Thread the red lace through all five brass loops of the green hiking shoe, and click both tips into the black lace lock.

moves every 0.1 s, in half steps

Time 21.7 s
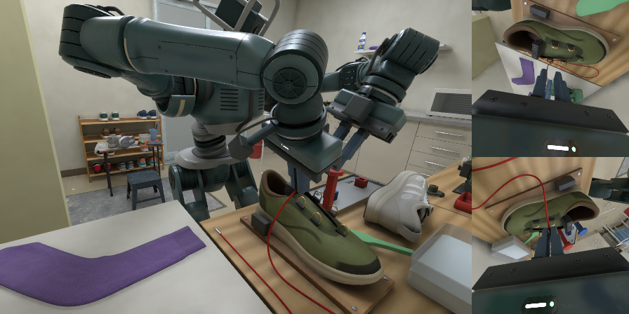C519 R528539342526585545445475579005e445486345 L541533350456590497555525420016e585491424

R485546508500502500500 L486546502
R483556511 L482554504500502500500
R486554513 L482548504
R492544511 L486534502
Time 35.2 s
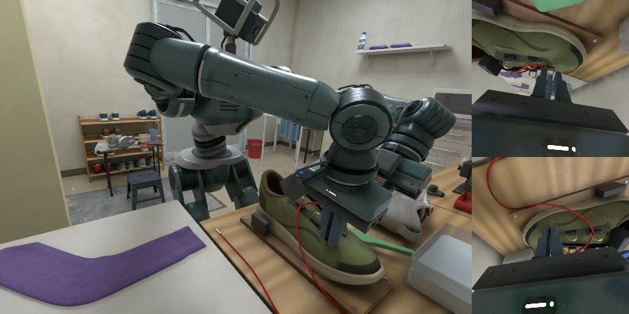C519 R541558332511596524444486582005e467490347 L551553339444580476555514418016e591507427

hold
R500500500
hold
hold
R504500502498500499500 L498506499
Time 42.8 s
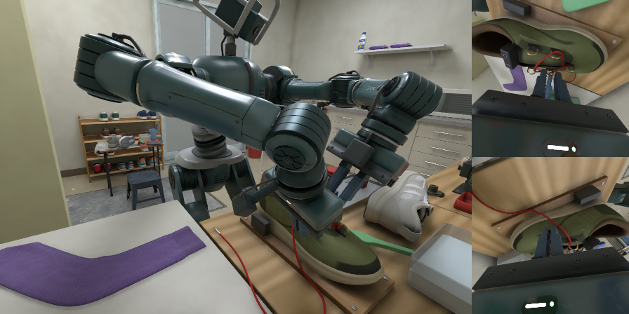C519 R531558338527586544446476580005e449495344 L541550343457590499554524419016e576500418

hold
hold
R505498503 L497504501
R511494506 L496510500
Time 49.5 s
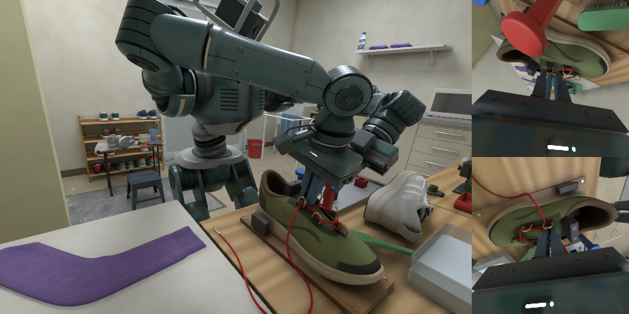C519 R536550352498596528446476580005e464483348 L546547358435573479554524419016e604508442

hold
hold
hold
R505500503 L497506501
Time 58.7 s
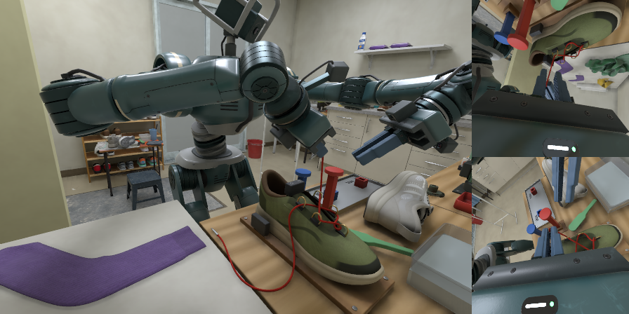C519 R541527359564559550543526414005e433511346 L557531356428568511486501401016e588501425

R488500505505496464500 L478496500
R490506506507496465500 L468494497
R489510508508498463500 L462496496
R489512508506498463500 L459494497
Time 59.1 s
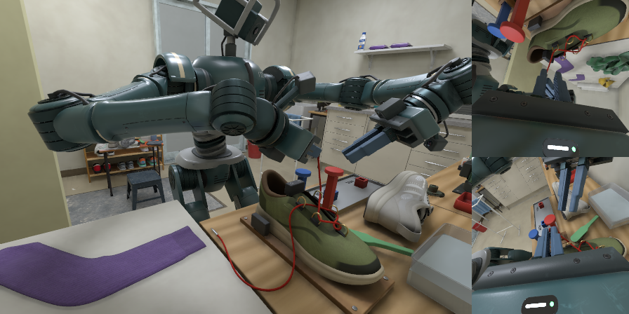C519 R538527360576537553551517416005e424519349 L551530356428568511486501401016e588501425

R489514508505498464500 L459494497
R489514508505498464500 L459494497
R489514508505498464500 L461496498
R490516506505498469500 L465496498
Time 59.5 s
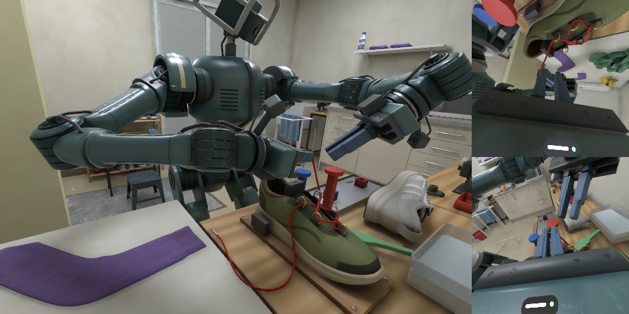C519 R536530362582513555555506417005e419530355 L542529355428568511486501401016e587502424

R493518505504498475500 L472496497
R495522506502498483500 L481496497
R497524505
R498520504501500498500 L498500499
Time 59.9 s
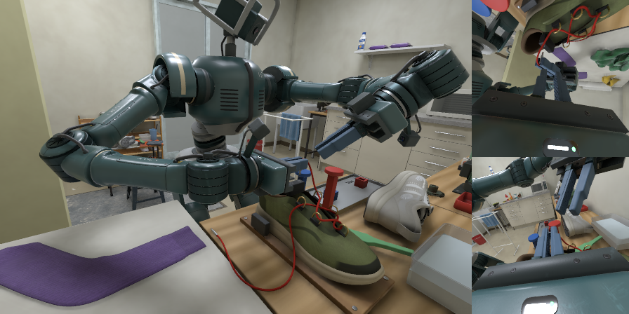C519 R535534363583501556556500417005e418537358 L538529355428568511486501401016e586501423

R499512502 L500500500
R500506500
hold
hold
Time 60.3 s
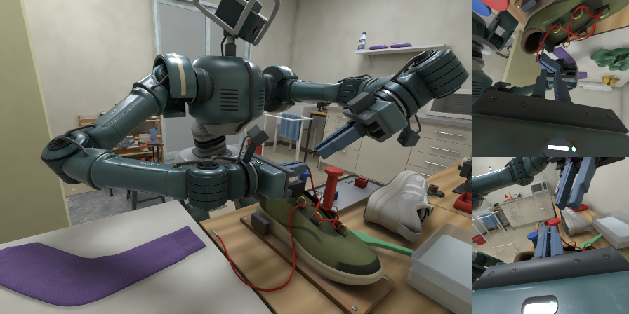C519 R535536363583501556556500417005e418538359 L538529355428568511486500401016e586501423

hold
hold
hold
hold
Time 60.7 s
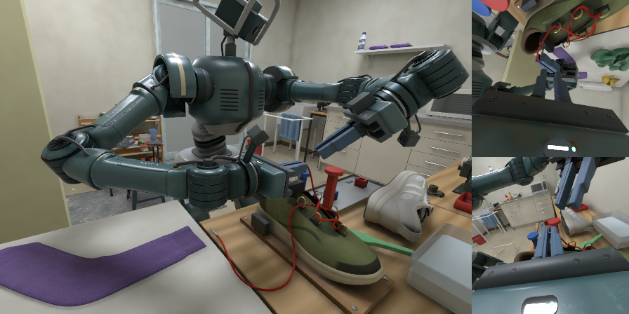C519 R535536363583501556556500417005e418537359 L538529355428568511486500401016e586501423

hold
hold
hold
hold
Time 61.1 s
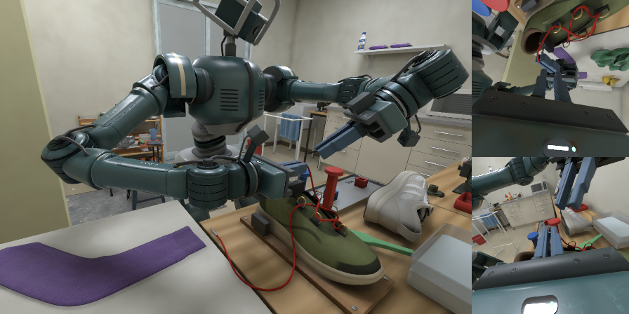C519 R535536363583501556556500417005e418537359 L538529355428568511486500401016e586501423

hold
hold
hold
hold
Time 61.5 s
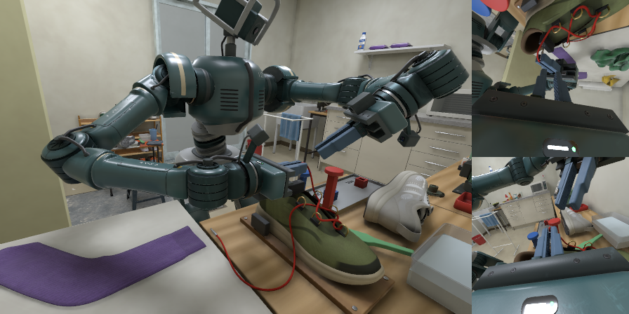C519 R535536363583501556556500417005e418537359 L538529355428568511486500401016e586501423

hold
hold
hold
hold
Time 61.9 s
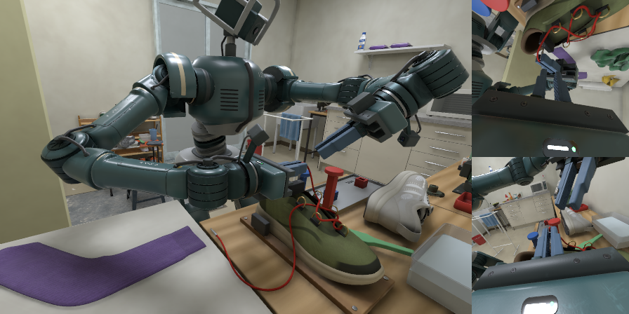C519 R535536363583501556556500417005e418537359 L538529355428568511486500401016e586501423

hold
R502504501
R501506503
R501510503
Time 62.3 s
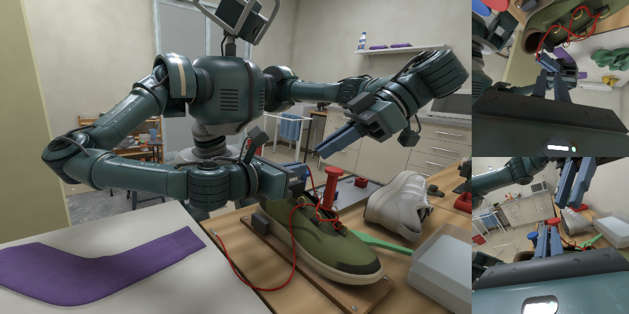C519 R535537363583501556556500417005e418538359 L538529355428568511486500401016e586501423

R500512500
R500512500
R500512500
hold
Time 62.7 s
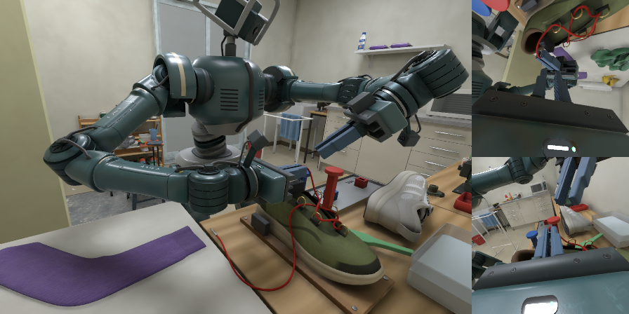C519 R535538363583500556556500417005e419539359 L538529355428568510486500401016e586501423

hold
hold
R497512501
R497516501
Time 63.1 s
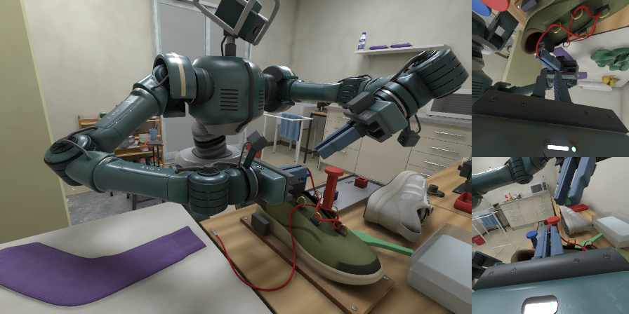C519 R535538363583500556556500417005e419539359 L538529355428568511486500401016e586501423

R497518501
R499518502
R499518502
hold
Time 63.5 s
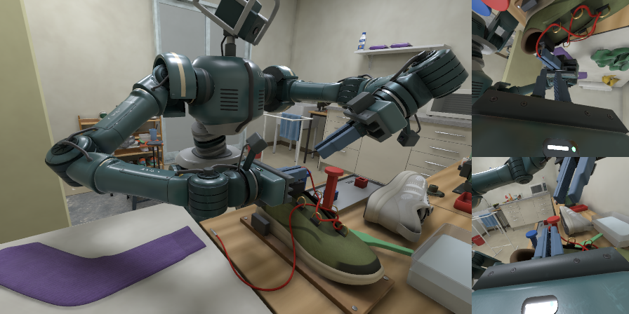C519 R535539363583499556556499417005e419540360 L538529355428568510486500401016e586501423

R497518501
hold
hold
R499510502
R499502502498498504510
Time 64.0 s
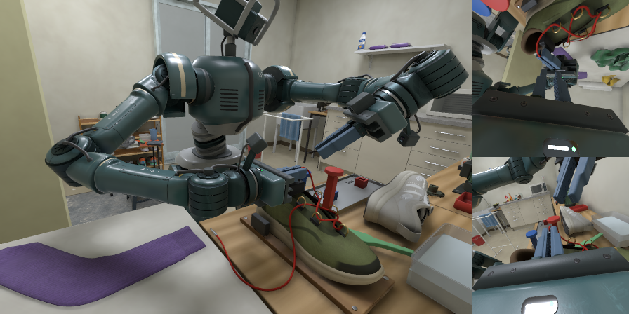C519 R535539363583500556556500417006e419540360 L538529355428568511486500401016e586502423

R499502502498498504507
hold
R500498500
R500498500
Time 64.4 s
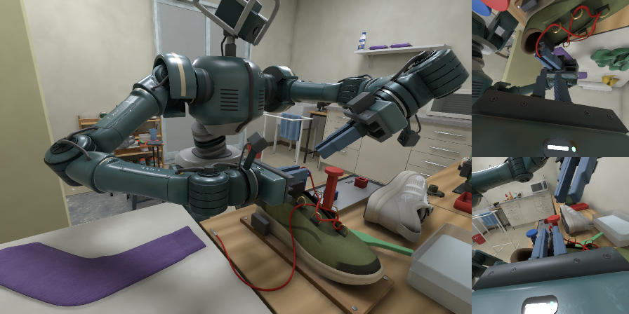C519 R535539363583501556556500417012e419539359 L538529355428568511486500401016e586501423

R502492501
R504486502
R504482502
R504484502
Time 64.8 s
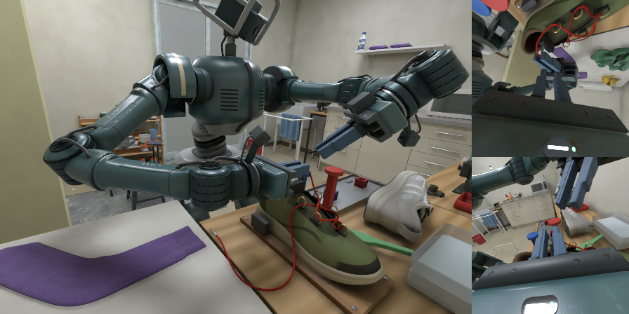C519 R536536364582501557557500418012e419538359 L538529355428568511486500401016e586501423

R502490501
hold
hold
R500500500501500498488
hold
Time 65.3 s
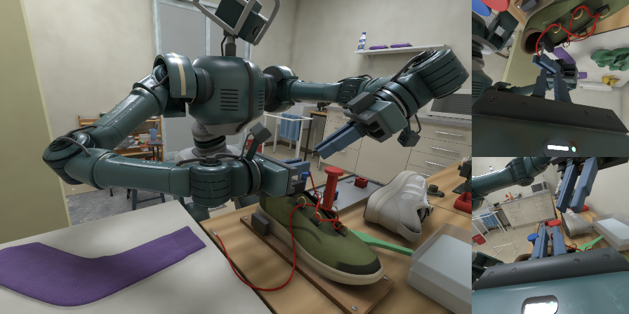C519 R536535364582501557557500418010e419538358 L538529355428568511486500401016e586501423

hold
hold
hold
hold
R500506500
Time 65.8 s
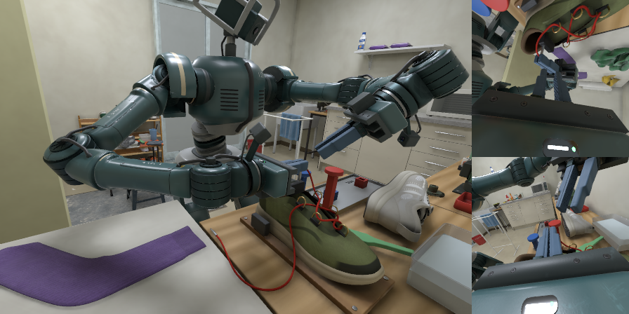C519 R536535364582500557557500418002e419538359 L538529355428568511486500401016e586501423

R500510500
R500516500
R500522500
R500526500
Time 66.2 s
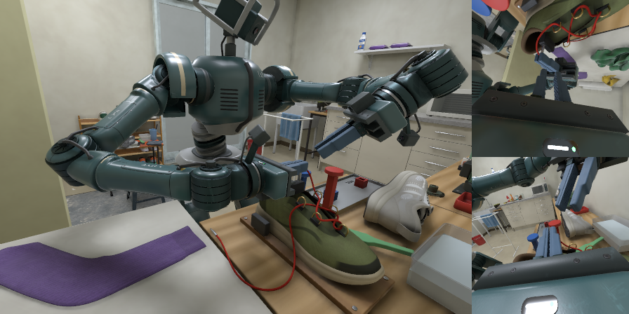C519 R536536364582498557557499418002e420539359 L538528355428568510486500401016e586501423

R500530500
R498530499
R498526499499500506500
hold
hold
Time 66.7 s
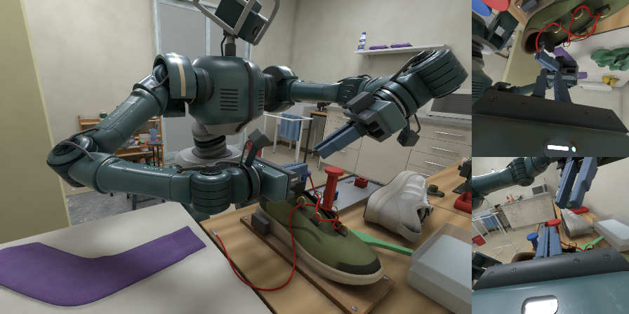C519 R536537364582498557557499418002e420540359 L538529355428568510486500401016e586501423

R498510499
R498498499
R500496500
R500498500
